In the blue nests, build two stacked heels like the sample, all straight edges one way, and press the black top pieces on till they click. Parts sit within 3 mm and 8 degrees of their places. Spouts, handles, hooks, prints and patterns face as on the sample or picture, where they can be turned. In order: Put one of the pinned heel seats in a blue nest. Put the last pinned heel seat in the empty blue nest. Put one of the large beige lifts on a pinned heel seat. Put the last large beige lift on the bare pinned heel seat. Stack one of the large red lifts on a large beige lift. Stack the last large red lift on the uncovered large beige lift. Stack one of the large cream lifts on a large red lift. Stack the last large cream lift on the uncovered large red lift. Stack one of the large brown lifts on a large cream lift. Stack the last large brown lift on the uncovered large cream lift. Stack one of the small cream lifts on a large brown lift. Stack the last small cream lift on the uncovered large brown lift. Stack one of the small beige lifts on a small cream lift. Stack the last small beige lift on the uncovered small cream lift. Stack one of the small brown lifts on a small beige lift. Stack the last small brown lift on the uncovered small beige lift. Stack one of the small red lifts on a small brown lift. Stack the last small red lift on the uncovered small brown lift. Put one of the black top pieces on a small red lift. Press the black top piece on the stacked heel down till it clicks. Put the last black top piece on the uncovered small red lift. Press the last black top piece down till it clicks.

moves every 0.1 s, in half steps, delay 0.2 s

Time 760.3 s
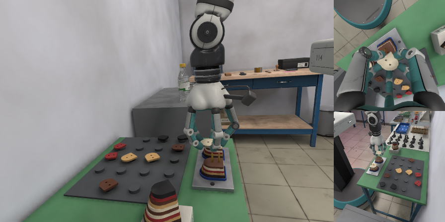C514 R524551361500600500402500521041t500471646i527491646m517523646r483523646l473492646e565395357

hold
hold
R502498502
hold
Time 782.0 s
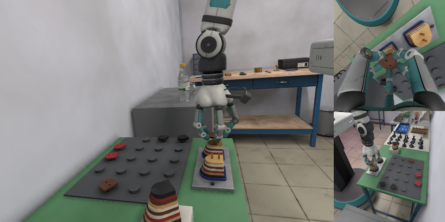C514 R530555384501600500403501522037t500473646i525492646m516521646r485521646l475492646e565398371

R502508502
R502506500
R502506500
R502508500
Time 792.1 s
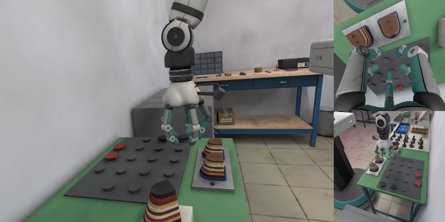C514 R502549376501600500401501487055t500464647i534489647m521529647r479529646l466489646e557402364

R400498570500454502500
R400498572500454502500
R398502570500454502500
R398516570502454502500
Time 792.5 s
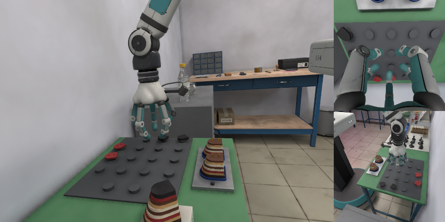C514 R478550393501600499413500451055t500464647i534489647m521529647r479529646l466489646e548413371

R400530568502456502500
R409542564500460502500
R419550558500464502500
R441542541502472502500
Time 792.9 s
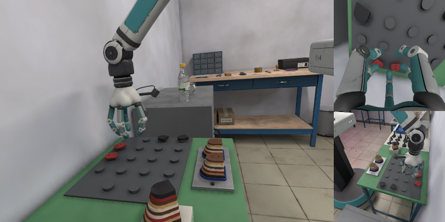C514 R459556406501600499430500429055t500464647i534489647m521529647r479529646l466489646e537433379

R465526525502484502500
R484510510500492502500
R496504504500498502500
hold
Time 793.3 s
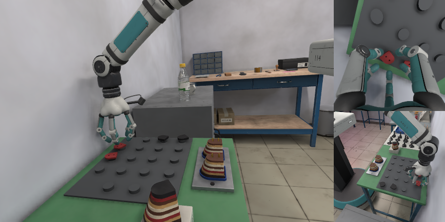C514 R450562412501600500441500419055t500464647i534489647m521529647r479529646l466489646e533449382

hold
hold
R500514498500494502500
R500530498500490500500
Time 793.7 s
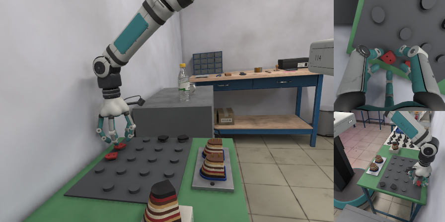C514 R450563412500600500441500419055t500464647i534489647m521529647r479529646l466489646e533449382

R502534498500492500500
R502524500t500503500i498500500m498498500r501499500l501500500
R502512500t500506500i495502500m496495500r503496500l504501500
R502504500t500509500i492503500m495493500r505493500l508502500
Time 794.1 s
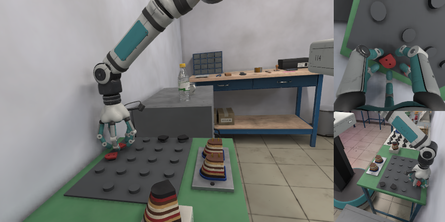C514 R450569412500600500445500416053t500466647i533489647m520528647r479528646l466489646e532453382

Ri490503500r506492500l510503500
Rt500506500i495502500m496495500r503496500l509503500
Rt500505500i495501500m497495500r503496500l505501500
Rt500503498i496501498m498497498r502497498l502501498
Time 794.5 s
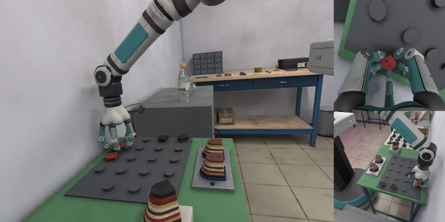C514 R450570412500600500445500416037t500474648i525492647m516521647r484522647l475492647e532454382

Rt500506497i491502496m495494496r505492496l507502496
Rt500507496i490503495m494492495r506491495l509503495
Ri491502496m495493496r505492496l509502496
Ri492502496
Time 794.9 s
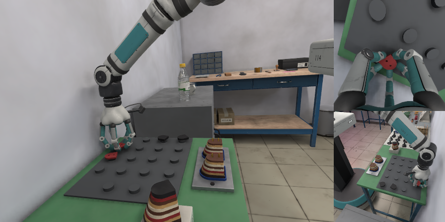C514 R450570412500600500445500416035t500474647i524493646m515520646r485521646l475492646e532454382

R502496500t500507497
R502480500m496494497
R504456500
R512424498500504500500
R526408493500510500500
